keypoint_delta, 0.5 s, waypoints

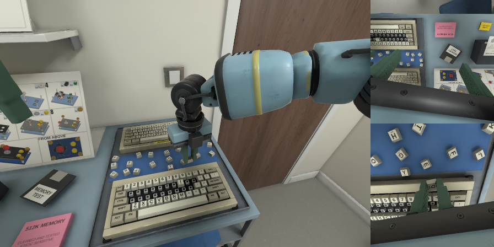R 12 340 311, 0 100 0, 92 0 40, 17. L -262 88 153, 0 100 0, -100 0 0, 110. Camera 402, 0 57 82, 100 0 0

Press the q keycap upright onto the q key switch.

R379496424533500484470501515 L500500500
